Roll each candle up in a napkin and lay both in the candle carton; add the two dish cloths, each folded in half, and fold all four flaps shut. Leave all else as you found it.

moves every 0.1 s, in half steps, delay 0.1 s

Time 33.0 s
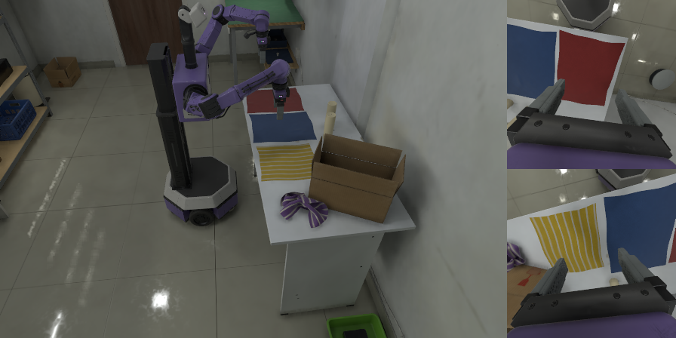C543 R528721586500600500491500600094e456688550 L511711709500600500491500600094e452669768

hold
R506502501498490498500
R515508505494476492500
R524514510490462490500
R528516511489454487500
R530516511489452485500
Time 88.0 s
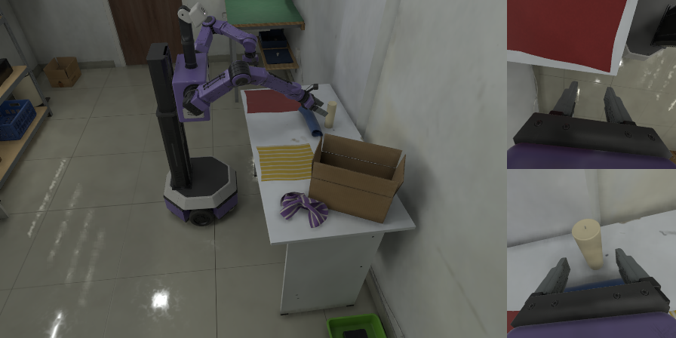C543 R595750637582557507509500400085e484677599 L494754743500600500400500491050e430694797

R549534503
R544530504
R540528503
R536526502
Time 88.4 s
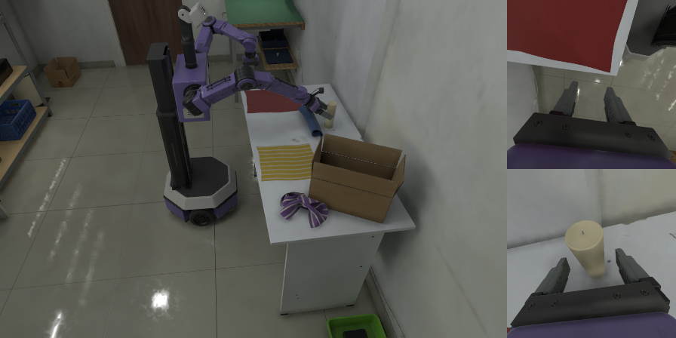C543 R603756637581558507509500400085e490684602 L494754743500600500400500491050e430694797

R526518502
hold
hold
hold
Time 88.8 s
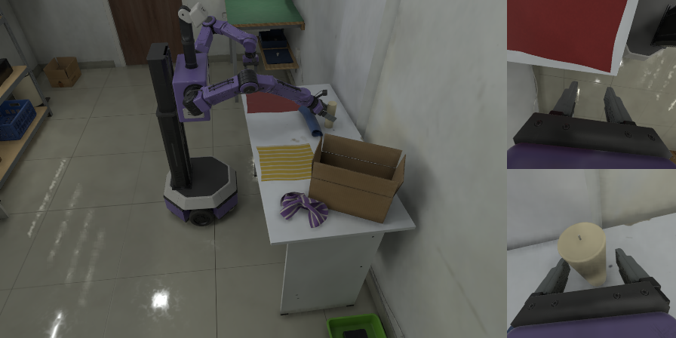C543 R607759637581558507509500400085e493690604 L494754743500600500400500491050e430694797

hold
hold
R500500500500500500460
R500500500500500500460
R500500500500500500460
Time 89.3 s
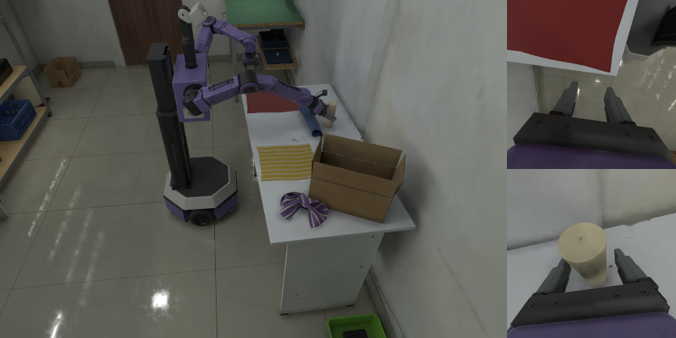C543 R607759637582557507509500400065e493690604 L494754743500600500400500491050e430694797

R500500500500500500460
R500500500500500500490
R500500500500500500490
R500500500500500500490
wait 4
R498464502
R498428502
R495398503
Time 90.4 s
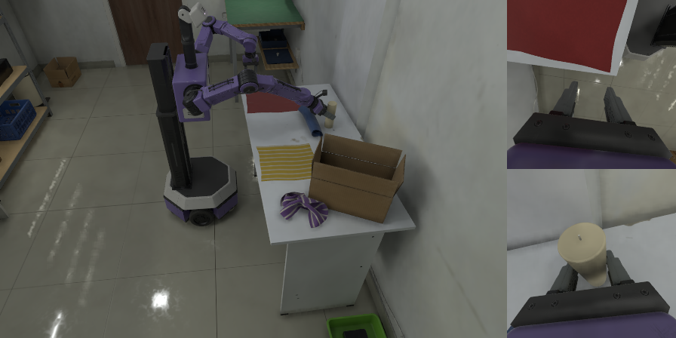C543 R607758637581558507509500400051e493690604 L494754743500600500400500491050e430694797

R491394504
R488418508503504503500
R488444509506508508500
R484470515515516516500
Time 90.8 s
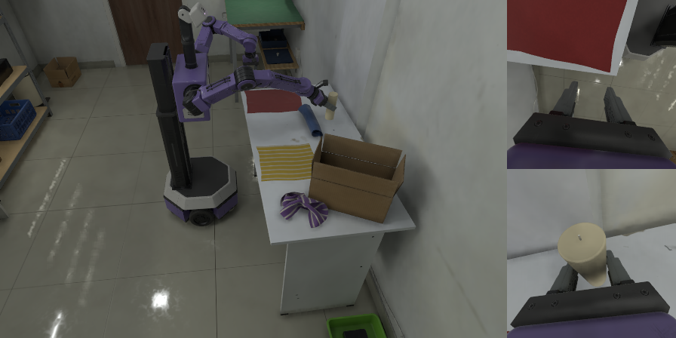C543 R606743638581558507508500400051e489684601 L494754743500600500400500491050e430694797

R477482519519522523500
R467490527524526528500
R459494534526526530500
R451496542526528530500
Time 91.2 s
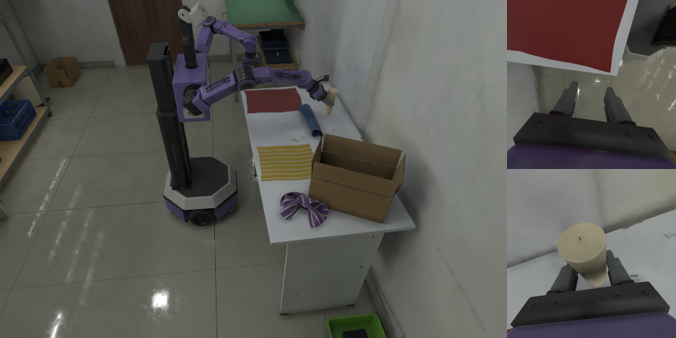C543 R603739641576565505498510400051e489683601 L494754743500600500400500491050e430694797

R446498547526528530500
R442496555526528530500
R438498558525528532500
R435498561527528533500e493488529
